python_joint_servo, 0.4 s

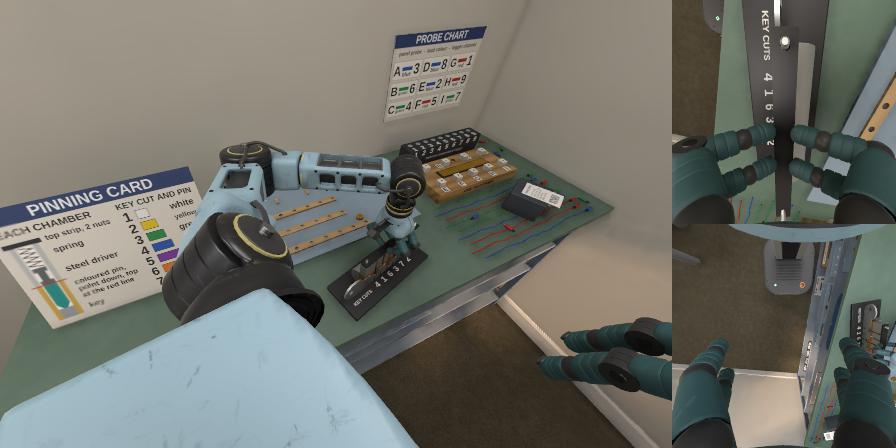R joints 128 29 -82 115 132 -98 2, 282 -43 406, 0 0 -100, 0 100 0, 112, tips 19 -66 131, 19 66 131, -19 66 131, -19 -66 131. L joints 40 73 -48 115 -104 89 137, 411 331 113, 1 -1 -100, -17 99 -1, 12, tips 19 13 107, 19 -15 109, -19 -14 109, -19 13 107. Torso joints 768. Base. Head 59 47. Camera 93 70 618, 35 58 -73, 86 -51 0
right.servo_j([2.228, 0.499, -1.423, 2.004, 2.297, -1.715, 0.034])
right.gripper.move(0.112)
right.move_thumb(0.019, -0.066, 0.131)
right.move_index(0.019, 0.066, 0.131)
right.move_middle(-0.019, 0.066, 0.131)
right.move_ring(-0.019, -0.066, 0.131)
left.servo_j([0.697, 1.279, -0.831, 2.014, -1.821, 1.557, 2.386])
left.gripper.move(0.012)
left.move_thumb(0.019, 0.013, 0.107)
left.move_index(0.019, -0.015, 0.109)
left.move_middle(-0.019, -0.014, 0.109)
left.move_ring(-0.019, 0.013, 0.107)
torso.move(0.768)
base.move(0.000, 0.000, 0.000)
head.move(1.033, 0.821)

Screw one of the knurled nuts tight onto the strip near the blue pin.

right.servo_j([2.228, 0.499, -1.422, 2.004, 2.298, -1.715, 0.034])
left.servo_j([0.695, 1.281, -0.831, 2.014, -1.822, 1.554, 2.386])
left.gripper.move(0.034)
left.move_thumb(0.019, 0.025, 0.110)
left.move_index(0.019, -0.026, 0.109)
left.move_middle(-0.019, -0.026, 0.110)
left.move_ring(-0.019, 0.025, 0.109)
